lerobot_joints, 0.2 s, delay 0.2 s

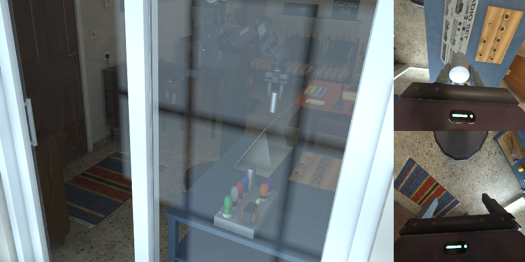R joints -2 2 -32 113 2 -110 30, 374 -44 126, 0 0 -100, 0 100 0, 110. L joints 13 125 -61 59 -69 52 87, 134 774 387, -1 0 -100, -66 75 0, 43. Torso joints 833. Base. Camera 1238 2216 961, -39 -83 -40, -91 41 3
{"right_j1.pos": -2.0, "right_j2.pos": 2.2, "right_j3.pos": -32.1, "right_j4.pos": 112.7, "right_j5.pos": 2.2, "right_j6.pos": -109.8, "right_j7.pos": 30.0, "right_grip.pos": 100, "left_j1.pos": 12.6, "left_j2.pos": 125.1, "left_j3.pos": -61.5, "left_j4.pos": 59.2, "left_j5.pos": -68.7, "left_j6.pos": 52.0, "left_j7.pos": 87.1, "left_grip.pos": 39, "t1.pos": 833.3, "forward.pos": 0.0, "left.pos": 0.0, "turn_left.pos": 0.0}

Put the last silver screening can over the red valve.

{"right_j1.pos": -1.7, "right_j2.pos": 1.9, "right_j3.pos": -31.7, "right_j4.pos": 112.0, "right_j5.pos": 2.2, "right_j6.pos": -109.7, "right_j7.pos": 29.7, "right_grip.pos": 100, "left_j1.pos": 12.8, "left_j2.pos": 125.1, "left_j3.pos": -60.9, "left_j4.pos": 59.6, "left_j5.pos": -68.7, "left_j6.pos": 51.4, "left_j7.pos": 87.6, "left_grip.pos": 30, "t1.pos": 833.3, "forward.pos": 26.1, "left.pos": 21.9, "turn_left.pos": 0.0}
